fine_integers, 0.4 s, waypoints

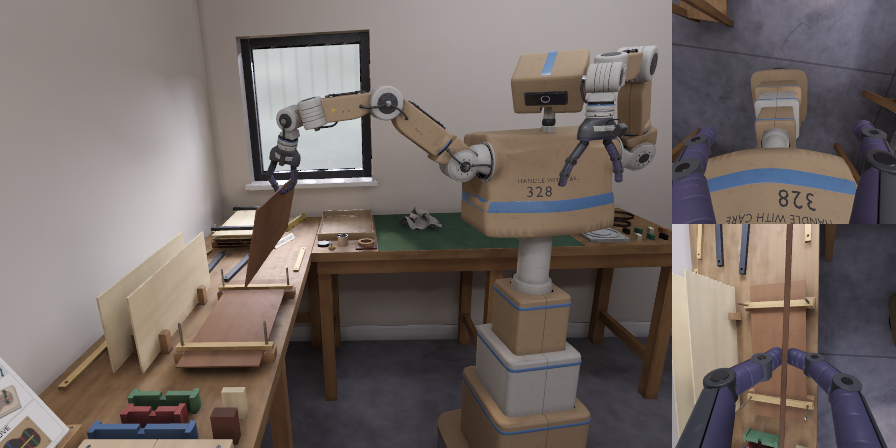R -80 -819 417, -31 -22 -93, 21 93 -29, 0, tips 0 -7 145, 0 8 145. L 280 -52 465, 0 0 -100, 0 -100 0, 126, tips 0 75 146, 0 -74 147. Base. Camera 1227 -791 688, -95 10 -29, 12 99 -5
-7986,-81875,41691,-3695,-28059,3739,0,0,-672,14480,0,815,14535,27959,-5171,46535,-31398,-7,44,12610,0,7457,14601,0,-7407,14654,0,0,0

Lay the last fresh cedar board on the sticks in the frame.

-2251,-92124,34076,-3760,-26273,9895,0,0,1718,12969,0,-2725,12104,27969,-5178,46532,-31390,-6,51,12610,0,7457,14601,0,-7407,14654,4,24,1
